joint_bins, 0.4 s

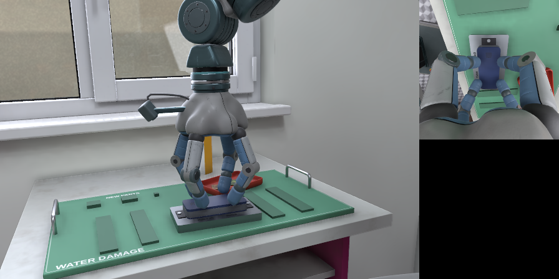R joints 22 -78 12 113 -1 55 91, 404 224 56, -1 1 -100, 82 -57 -1, 50, tips 0 -34 157, 34 0 158, 0 35 157, -35 0 158. Torso joints 403. Camera -116 274 246, 98 -9 -20, -10 -99 -3

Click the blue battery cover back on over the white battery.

128 128 128 128 128 128 128 93 128 126 129 131 128 129 128 130 129 125 128 129 128
